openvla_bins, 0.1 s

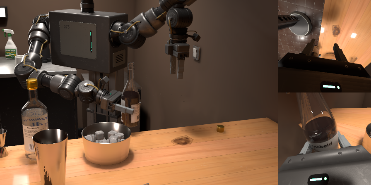R -19 59 1301, 92 30 -24, -33 30 -89, 71. L 143 -74 1270, -2 95 32, 28 31 -91, 61. Camera 582, 3 -95 -32

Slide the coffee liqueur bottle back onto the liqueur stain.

128 128 128 128 128 128 142 113 115 123 128 138 131 151
